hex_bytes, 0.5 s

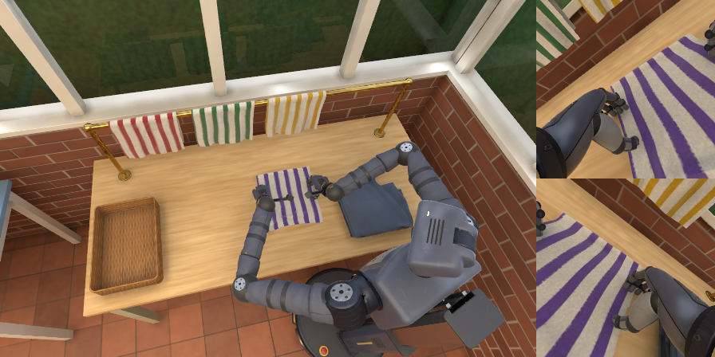R 245 1251 651, -10 100 3, -21 -5 98, 56, tips 15 11 124, 21 83 125, 4 82 125, -13 83 122, -28 85 109. L 33 1252 603, 8 99 6, 22 4 -98, 56, tips 15 -11 124, 21 -82 126, 4 -82 125, -13 -83 122, -28 -84 109. Base. Camera 1273, 3 87 50, 100 -3 0

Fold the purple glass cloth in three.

7FF8018597F27FE7FE6A18008008008008008008008008008008008008008008007F87FF84E8167F68056B5800800800800800800800800800800800800800800800800800800
